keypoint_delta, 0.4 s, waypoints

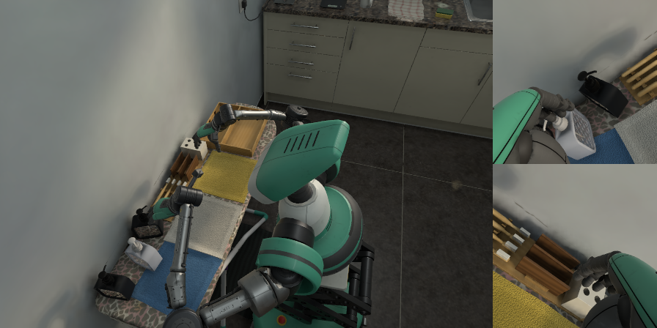R -209 976 924, 0 100 0, -95 0 30, 84, tips 15 -2 124, 21 97 126, 4 96 125, -12 97 122, -28 97 106. L -289 911 542, 0 100 0, 95 0 -30, 96, tips 15 12 123, 21 -106 124, 4 -106 125, -13 -107 122, -28 -104 102. Base. Camera 1903, -4 76 65, 100 5 0

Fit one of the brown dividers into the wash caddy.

R463510496484502506514500498t500507500i500493500m500494500r500493500l501489503 L500500500
